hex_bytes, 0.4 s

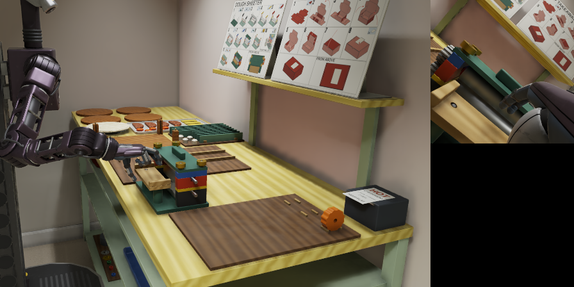R -192 394 1139, 45 87 21, 80 -50 34, 72, tips 13 -2 104, 20 81 106, 5 84 105, -8 34 54, -18 33 48. Base. Camera 486, 1 26 97, 100 -3 0

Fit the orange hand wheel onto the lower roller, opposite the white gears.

9C2B4E67E85A8CA8E42128008008008008008008017D38018008008007FD80180F800800800
